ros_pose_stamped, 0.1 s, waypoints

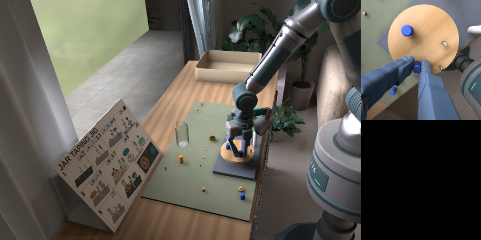R 464 -13 93, -1 0 -100, -99 -16 1, 14. Base. Camera 677 841 856, 1 -82 -57, -100 4 -8
pose: {position: {x: 0.4638, y: -0.0129, z: 0.0934}, orientation: {x: 0.762, y: -0.648, z: -0.004, w: 0.005}}
gripper: {position: 0.0145}
base: {forward: 0.0000, left: 0.0000, turn_left: 0.000}

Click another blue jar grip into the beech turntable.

pose: {position: {x: 0.4623, y: -0.0125, z: 0.0855}, orientation: {x: 0.762, y: -0.648, z: 0.000, w: 0.002}}
gripper: {position: 0.0075}
base: {forward: 0.0001, left: 0.0001, turn_left: 0.001}
